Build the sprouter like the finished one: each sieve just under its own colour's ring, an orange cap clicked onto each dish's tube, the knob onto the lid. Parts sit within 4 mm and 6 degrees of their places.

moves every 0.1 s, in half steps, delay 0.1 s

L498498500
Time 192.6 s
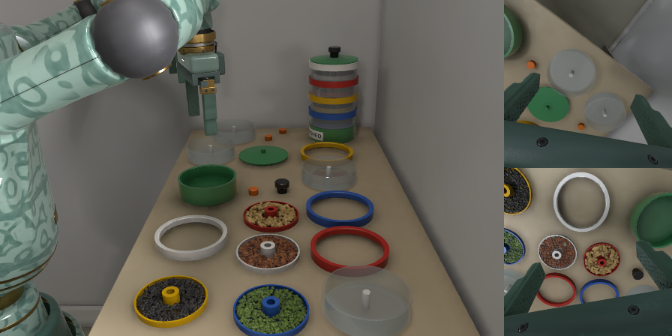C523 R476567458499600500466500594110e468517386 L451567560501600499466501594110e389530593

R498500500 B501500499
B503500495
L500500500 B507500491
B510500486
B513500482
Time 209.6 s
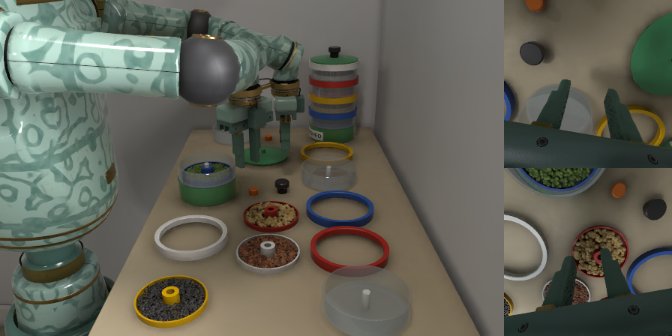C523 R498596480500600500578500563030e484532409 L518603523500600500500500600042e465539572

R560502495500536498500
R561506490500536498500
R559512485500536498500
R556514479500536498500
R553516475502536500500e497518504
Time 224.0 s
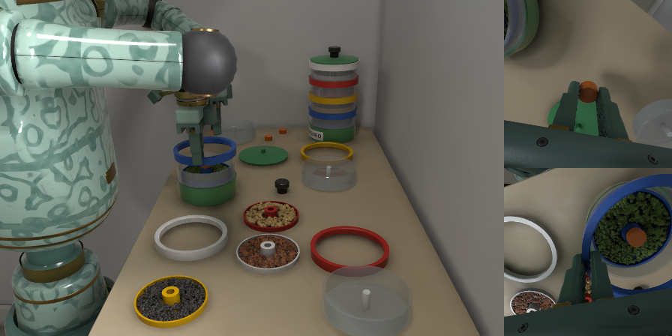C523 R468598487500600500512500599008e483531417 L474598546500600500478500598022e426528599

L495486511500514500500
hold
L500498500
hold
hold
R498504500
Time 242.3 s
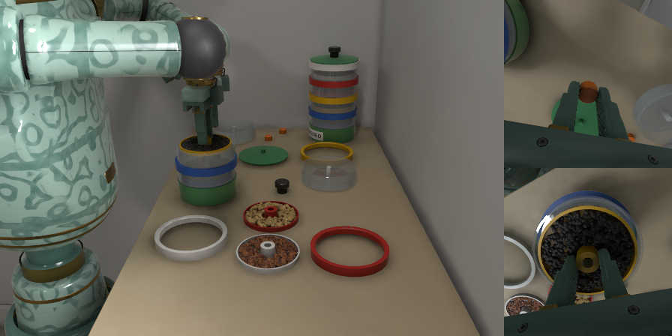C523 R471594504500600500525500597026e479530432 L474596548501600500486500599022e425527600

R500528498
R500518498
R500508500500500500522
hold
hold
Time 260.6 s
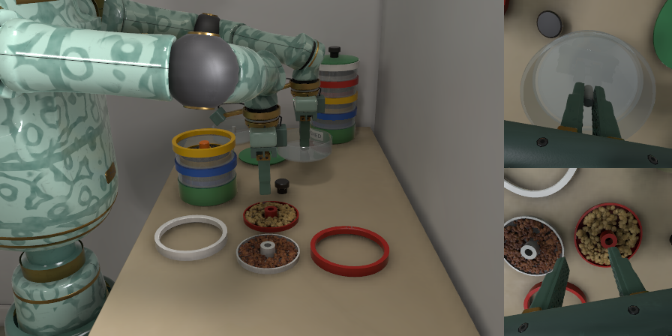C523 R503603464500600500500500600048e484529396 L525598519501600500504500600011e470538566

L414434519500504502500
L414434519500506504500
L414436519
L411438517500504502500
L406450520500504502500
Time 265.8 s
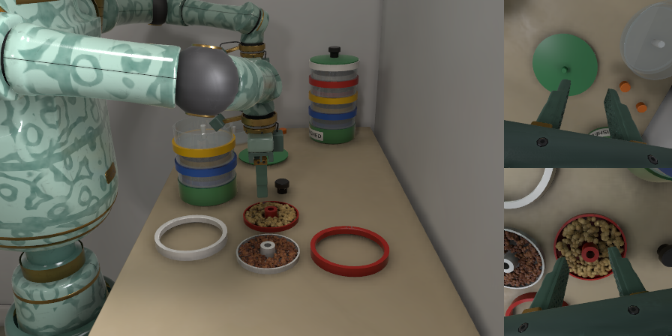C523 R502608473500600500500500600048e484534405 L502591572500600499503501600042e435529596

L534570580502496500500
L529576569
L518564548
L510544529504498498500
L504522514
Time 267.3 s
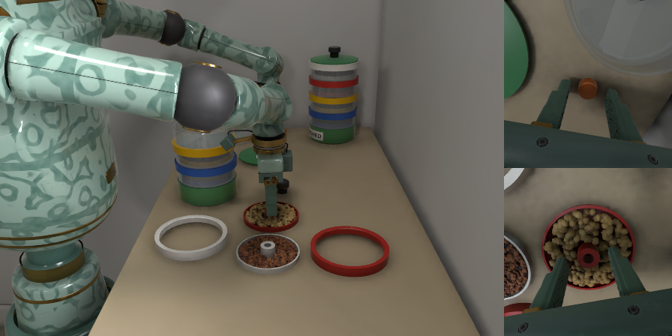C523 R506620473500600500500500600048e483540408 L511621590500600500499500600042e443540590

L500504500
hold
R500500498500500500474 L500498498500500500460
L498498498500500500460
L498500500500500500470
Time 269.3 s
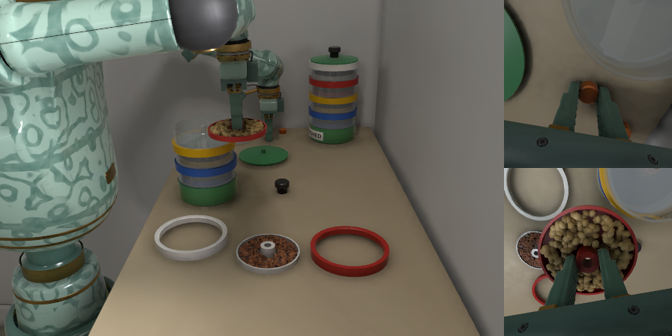C523 R486572478500600500500500600026e485512406 L511623590500600500499500600022e443541590

R410500525e499512528
R432510519
R457512513
R479508507
hold
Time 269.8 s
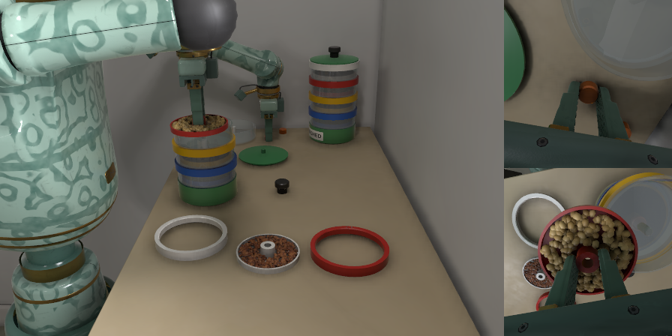C523 R471574483500600500500500600026e484514411 L511623590500600500499500600022e443541590

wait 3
R500500498
hold
hold
R500500500
hold
hold
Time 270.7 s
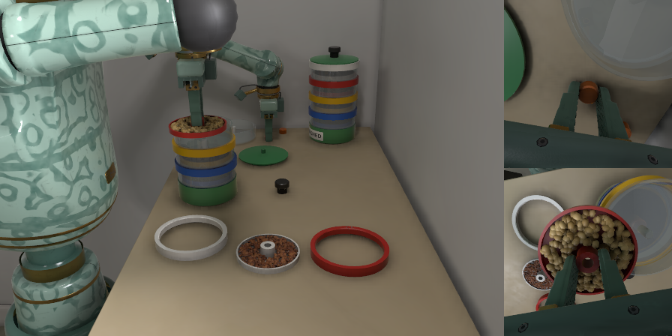C523 R471574482500600500500500600026e484515411 L511623590500600500499500600022e443541590

R499498510
R499498524
R499498544
R500500563
R501502572
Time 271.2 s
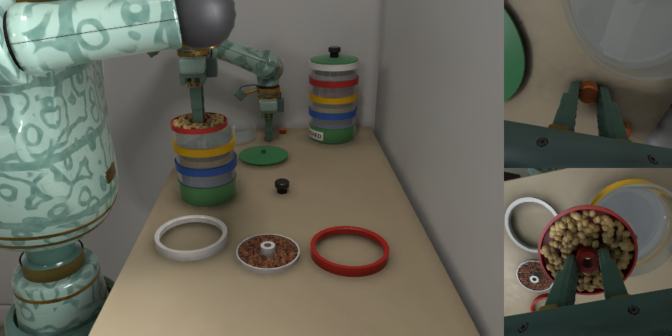C523 R471574491499600499500501600026e483514420 L511623590500600500499500600022e443541590

R501504570
R500510552
R500518532
R500522514 L500500498
R499522504
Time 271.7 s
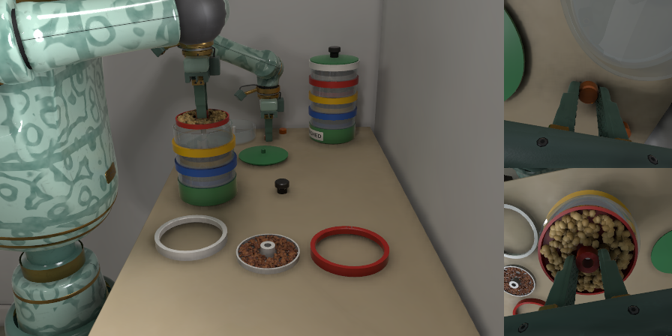C523 R471577503500600499500501600026e480516431 L511623590500600500499500600022e443541590

R500526500e502526498
R500530500 L500496498
R500532500 L500484496
R498528498 L495466491
R498518498 L484448468
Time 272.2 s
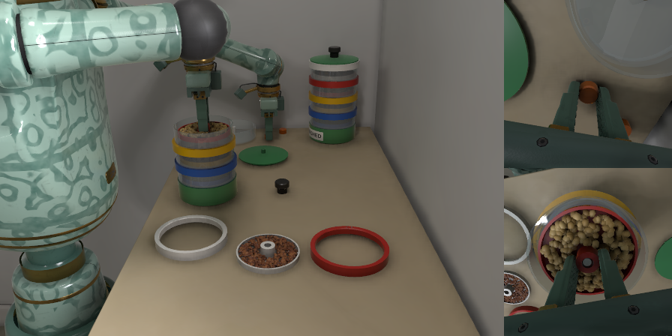C523 R471585504500600500500500600026e480521432 L511621590500600500499500600022e443541590

R500508498500500500520 L475436443
L469434425
L466436418
R500500500 L463440414
R498498500 L461440414
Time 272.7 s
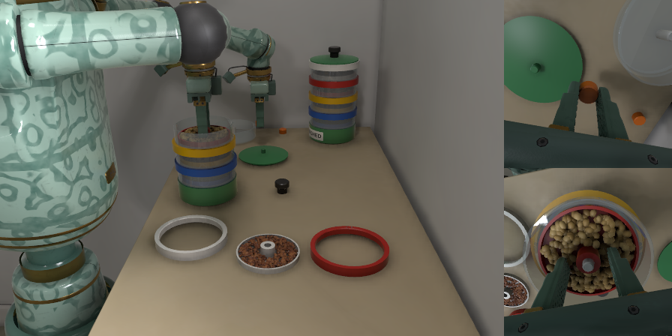C523 R471587503499600500500500600046e480523432 L502603570501600501499499600022e436532595

R498492500 L461440414
R498482500 L461440414
R501460496 L461440412
R507442489502502500484 L461440410
R526444463 L463440412498500500500e529478488
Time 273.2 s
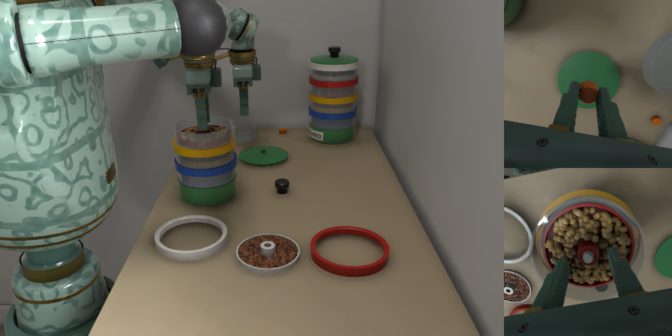C523 R471579503500600500500500600046e480518430 L492587547500600501499499600022e438528595

R548460436500502500500 L463440412e535474486
R561488420500504500500 L463440410
R566512413498504500500 L461444410
R566524411498504500500 L458456406
R566526411e508518418 L458470402
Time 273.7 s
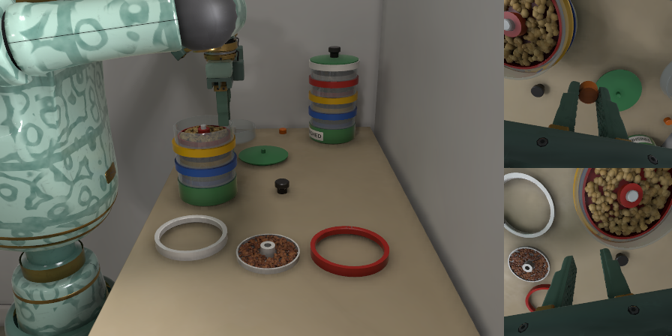C523 R487577482500600500503500600030e485515410 L481573524501600501499499600022e450521589

R566526411500504500500 L458490402
R566528411 L458506406
R566528413500504498500 L467512428
R566526415500504498500 L478512454
R566526413498504500500 L489508479
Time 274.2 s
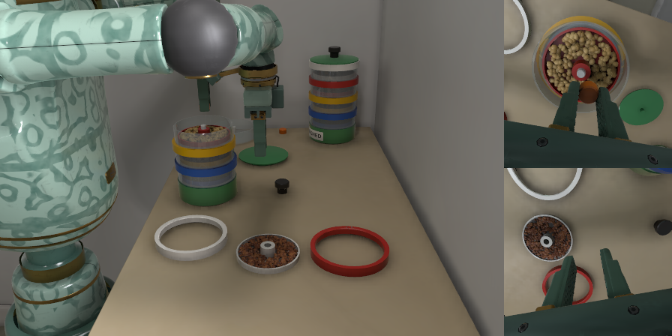C523 R505585459500600501506499600030e484519390 L472573504500600501499499600022e465519575

R564526414498504500500 L495502493498500500500
R566526413
R566528415500504498500
R562538418
R559548420500504500500
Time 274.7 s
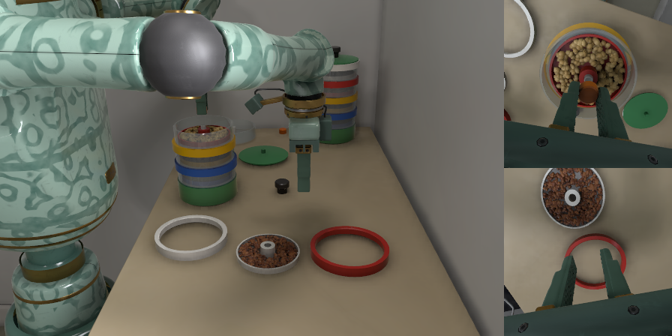C523 R523594436500600500510500600030e481523378 L472574503500600500499500600022e465519575

R554560429500504500500
R547568440500504498500
R531558460
R519540475500502498500
R509518491
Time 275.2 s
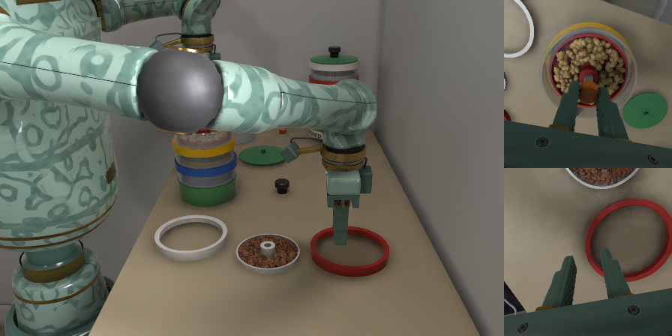C523 R534609422500600500512500599030e480531377 L472574503500600500499500600022e466519575

hold
hold
R498498500
R500502500 L500502500
R508514499 L500506500
R516528500 L500514500
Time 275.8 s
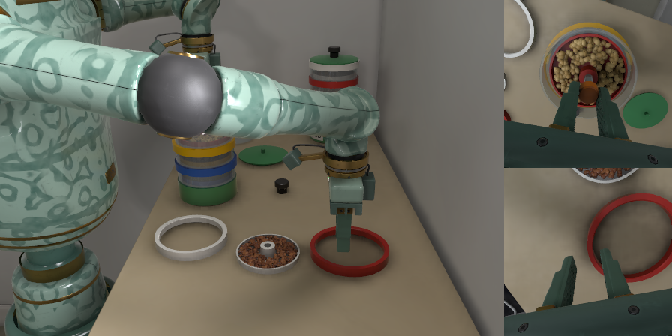C523 R534610421500600500513500599030e480532378 L472574503500600500499500600022e466520575

R520542500 L498520500
R518552500 L498524502
R510550501 L500526500
R504538501500500500477 L500524500
R500520500 L498520500
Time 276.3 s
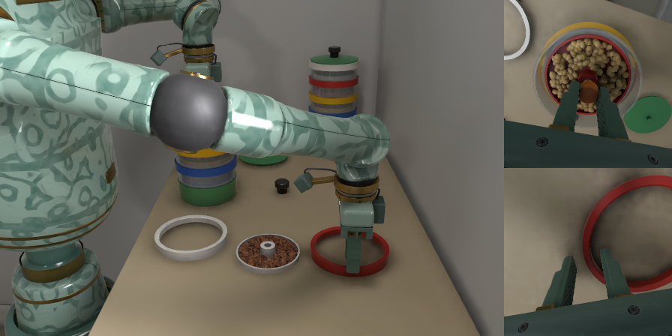C523 R538621421500600500513500599030e481539385 L472580503500600500499500600022e465524575

L498518500
L498516500
L498518500
R502502500500500498497 L498520500
L498516500
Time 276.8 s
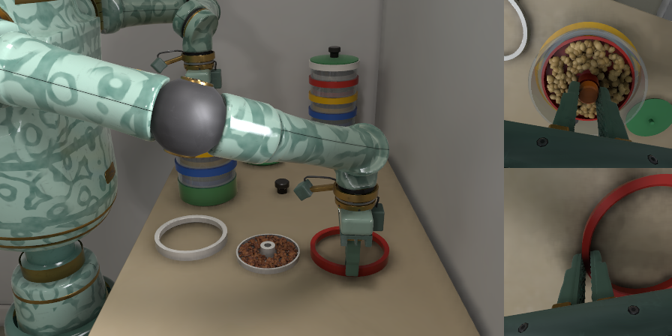C523 R538623421500600500513500599009e481541387 L472583503501600500499500600022e465526575

L498506500
L498496500
L498494500
hold
L500496500
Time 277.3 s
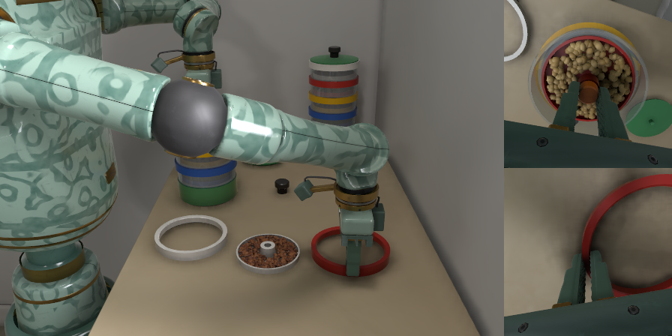C523 R539623421500600500513500599008e481541386 L472582503500600500499500600022e465525575

hold
R498498500
R498486500 L500500500
R496466502 L500502500500500500520
R487438512500498500500
R475418523e500456470
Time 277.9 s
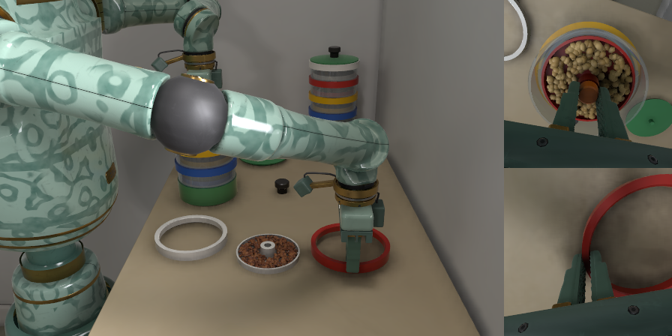C523 R538620422500600500513500599008e481539385 L472582503500600500499500600030e465525575

R458418537500496502500
R448426551 L498498500
R439434560500496500500 L498492500
R433440565 L498484500
R429444565500496502500 L500466500
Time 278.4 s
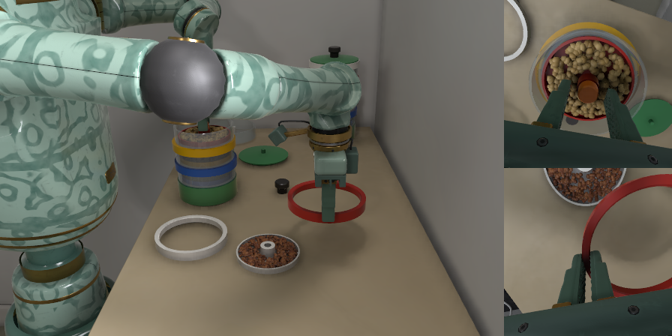C523 R526599434501600500509500600008e481525379 L472581503500600500499500600042e465524575

R429444565 L501448506500500500494e496470502
R432444567500496502500 L502440530
R432444567 L503446560
R430446569500496500500 L507474586
R432446567500496500500 L506506600
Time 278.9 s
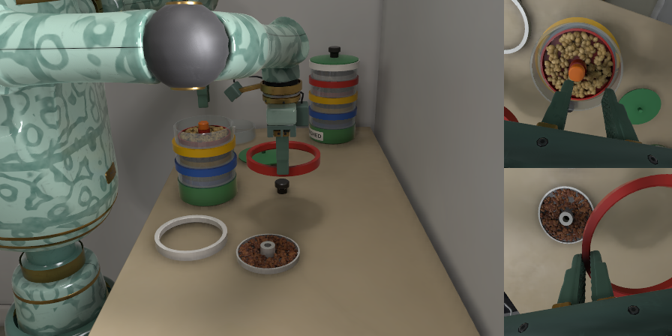C523 R508584451500600500507500600008e483517385 L473569512500600500499500600036e455517585

R433446565 L507526604
R433444565500496502500 L509532604
R431444565e504478552 L509532604
R432448567500496500500 L507532606
R430464569 L507534606502500500500
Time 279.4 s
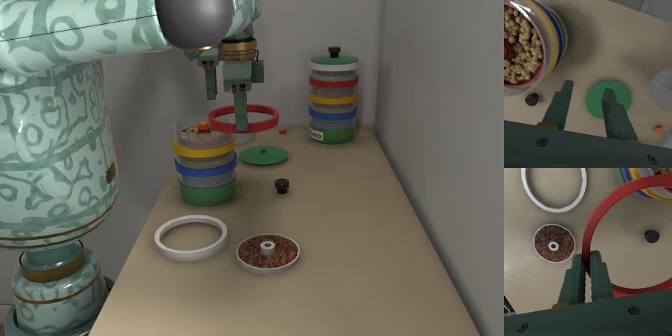C523 R490569469500600500503500600008e484509398 L475575539500600499499501600036e429522598

R428482569500496502500 L507534604
R433514563 L509532602
R444542553502496500500 L509532602502500500500
R462548537 L509532602
R478536521 L509534602
